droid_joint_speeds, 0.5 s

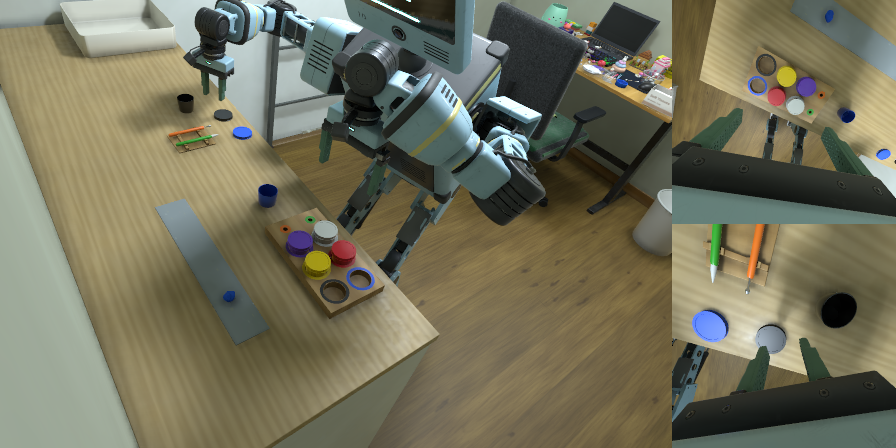R joints -42 69 84 124 90 -100 -5, 293 -535 76, 1 -1 -100, 32 -95 1, 43. L joints 138 25 -70 91 -74 116 -107, 486 112 282, 0 0 -100, 0 -100 0, 110. Torso joints 324. Base. Camera 1058 462 791, -61 -37 -70, -64 75 16

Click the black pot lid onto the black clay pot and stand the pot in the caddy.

[-0.02, -0.08, -0.09, 0.17, -0.05, 0.07, 0.16, 0.35, 0.00, 0.00, 0.00, 0.00, 0.00, 0.00, 0.00, 0.00, 0.000, 0.000, 0.000, 0.000]
